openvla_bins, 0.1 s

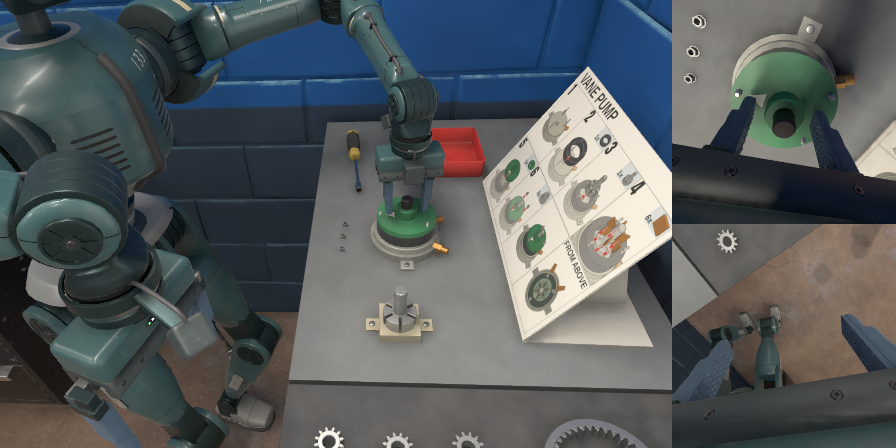R -158 147 440, 6 75 66, -37 63 -69, 110. L 131 -36 868, 5 76 65, 99 -10 4, 56. Base. Camera 636, -6 -75 -66

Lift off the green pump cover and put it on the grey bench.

128 128 128 128 128 128 255 128 129 129 128 128 128 130 128 128 128
